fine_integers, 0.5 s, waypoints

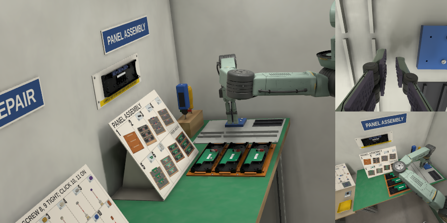R 674 -112 54, 0 0 -100, 13 -99 0, 14. Base. Camera -59 1842 694, 45 -85 -27, -89 -44 -13
67352,-11228,5394,31351,2017,30,1417,0,0,0

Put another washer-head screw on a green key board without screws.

68100,-20847,4918,31371,2022,9,1417,5,0,-1
